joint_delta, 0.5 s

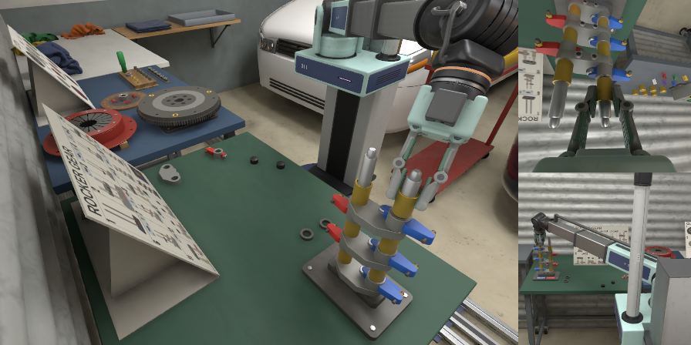R joints -50 98 179 179 -22 -70 39, 700 652 1008, 57 13 -81, -23 97 0, 24. Torso joints 586. Camera 1031 759 1264, -49 -63 -60, -78 62 -2

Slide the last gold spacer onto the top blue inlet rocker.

R499500499499500500501510
